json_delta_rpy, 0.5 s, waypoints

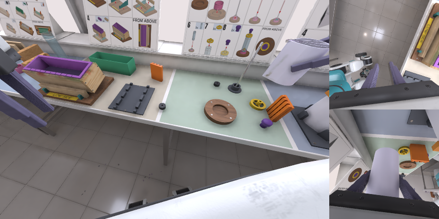R 443 -572 166, 43 69 -58, -85 53 0, 90. L 391 250 143, 0 0 -100, 100 1 0, 40. Base. Head -13 50. Camera 145 -17 379, 63 -14 -77, -22 -97 0

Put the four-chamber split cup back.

{"right": {"position": {"x": 4.1, "y": -6.9, "z": -68.4}, "rotation": {"roll": -0.1, "pitch": -0.1, "yaw": -0.6}, "grip": 0.63}, "left": {"position": {"x": -0.1, "y": 0.0, "z": 0.0}, "rotation": {"roll": 0.0, "pitch": -0.3, "yaw": 0.0}}, "head": {"pan": 0.2, "tilt": -0.1}}
